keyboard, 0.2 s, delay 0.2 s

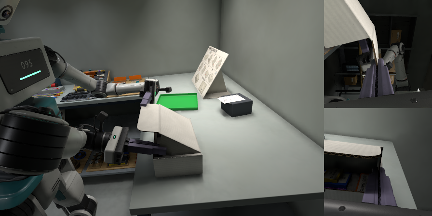R -34 364 479, 97 26 1, 0 2 -100, 2. L -101 290 670, -11 -2 -99, 17 -99 1, 2. Base. Camera 467, -4 42 91, 100 10 0

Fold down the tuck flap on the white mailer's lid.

R> x2 L> x2
